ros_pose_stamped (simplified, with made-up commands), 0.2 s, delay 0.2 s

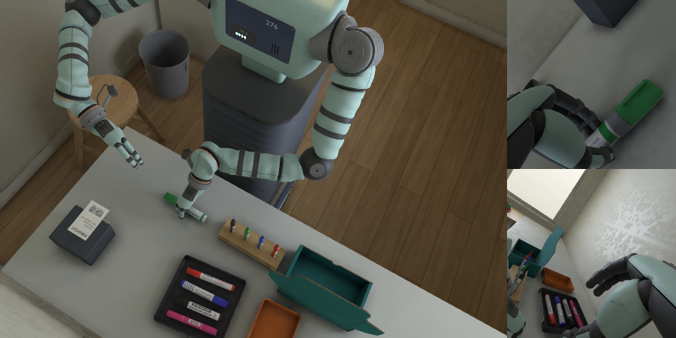R 471 -126 255, 0 53 -85, 40 77 49, 54, tips 12 6 105, 18 73 106, 3 72 105. L 446 0 17, 0 0 -100, -100 2 0, 20, tips 13 -21 104, 18 -53 105, 4 -53 106. Base. Camera 799 304 1181, -44 -15 -89, -49 87 9
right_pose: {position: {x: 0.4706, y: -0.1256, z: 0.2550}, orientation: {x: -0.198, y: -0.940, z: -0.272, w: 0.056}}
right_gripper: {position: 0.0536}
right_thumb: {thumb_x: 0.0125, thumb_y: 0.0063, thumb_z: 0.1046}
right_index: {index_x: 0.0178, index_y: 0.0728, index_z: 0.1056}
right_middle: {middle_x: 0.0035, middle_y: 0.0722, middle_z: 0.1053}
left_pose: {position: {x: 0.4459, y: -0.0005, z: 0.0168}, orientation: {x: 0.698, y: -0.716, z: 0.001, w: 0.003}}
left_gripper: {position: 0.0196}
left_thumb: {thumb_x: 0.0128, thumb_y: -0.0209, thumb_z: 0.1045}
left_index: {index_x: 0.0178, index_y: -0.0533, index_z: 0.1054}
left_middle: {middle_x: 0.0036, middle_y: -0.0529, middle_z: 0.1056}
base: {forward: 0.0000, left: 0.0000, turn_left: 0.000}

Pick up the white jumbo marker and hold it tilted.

right_pose: {position: {x: 0.4700, y: -0.1092, z: 0.2492}, orientation: {x: -0.198, y: -0.940, z: -0.272, w: 0.057}}
right_thumb: {thumb_x: 0.0132, thumb_y: 0.0067, thumb_z: 0.1050}
right_index: {index_x: 0.0177, index_y: 0.0729, index_z: 0.1056}
right_middle: {middle_x: 0.0035, middle_y: 0.0724, middle_z: 0.1053}
left_pose: {position: {x: 0.4413, y: 0.0001, z: 0.0411}, orientation: {x: 0.698, y: -0.716, z: 0.010, w: 0.011}}
left_gripper: {position: 0.0020}
left_thumb: {thumb_x: 0.0148, thumb_y: -0.0432, thumb_z: 0.0986}
left_index: {index_x: 0.0171, index_y: -0.0381, index_z: 0.1009}
left_middle: {middle_x: 0.0041, middle_y: -0.0491, middle_z: 0.1034}
base: {forward: 0.0001, left: 0.0000, turn_left: 0.000}
